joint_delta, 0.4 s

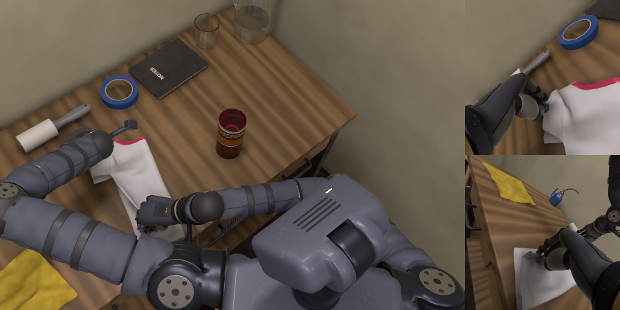R joints 63 -16 -95 90 -139 47 -154, 277 332 36, 7 21 -98, 3 98 21, 0, tips 16 41 125, 23 54 126, 3 48 126, -13 47 122, -28 49 109. L joints -47 104 17 106 45 -52 95, 480 518 31, 0 0 -100, -72 -69 -1, 0, tips 14 -36 124, 22 -48 125, 4 -42 123, -13 -47 121, -28 -49 109. Torso joints 646. Camera -178 184 1200, 51 -4 -86, 7 -99 9

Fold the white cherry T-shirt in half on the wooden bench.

R497503498510491505508500t502520492i498487495m501494497r500500500l500500500 L512483493515487488499500t503484494i498510495m500500499r500500500l500500500
